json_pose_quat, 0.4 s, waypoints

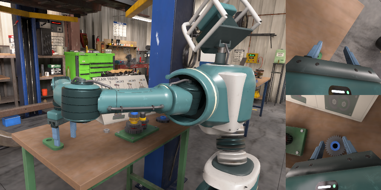R 438 -273 932, 55 20 -81, 35 -94 0, 58. L 444 402 961, -1 -2 -100, -24 97 -1, 70. Base. Camera -213 778 1305, 60 -77 -22, -78 -62 4
{"right": {"position": [0.438, -0.273, 0.932], "rotation": [0.052, -0.937, -0.168, -0.302], "gripper": 0.058}, "left": {"position": [0.444, 0.402, 0.961], "rotation": [0.007, 0.122, -0.992, 0.008], "gripper": 0.070}, "base": [0.000, 0.000, 0.000]}

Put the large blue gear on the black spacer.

{"left": {"position": [0.446, 0.412, 0.956], "rotation": [-0.004, 0.089, -0.996, 0.001]}}
